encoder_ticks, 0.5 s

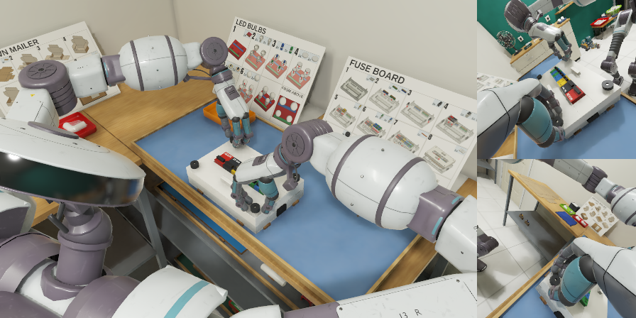R joints 135 59 -95 127 112 -55 -29, 555 -90 98, 1 0 -100, -2 100 0, 29, tips 21 33 153, 34 83 155, 9 82 154. L joints 134 36 -97 81 130 -78 -75, 780 90 98, 1 3 -100, 42 90 4, 30, tips 22 -32 153, 34 -83 154, 9 -82 154. Torso joints 277. Camera -44 -398 824, 66 38 -65, 46 -89 -6
3583,2714,967,3488,3317,1417,1718,29,21,33,153,34,83,155,9,82,154,3571,2454,942,2964,3530,1162,1197,30,22,-32,153,34,-83,154,9,-82,154,277

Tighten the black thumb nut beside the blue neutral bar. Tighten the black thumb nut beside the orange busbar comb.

3526,2579,1024,3338,3518,1109,1158,33,22,32,153,34,85,155,9,85,154,3680,2556,808,3178,3318,1522,1823,34,22,-30,153,34,-85,154,9,-86,154,277
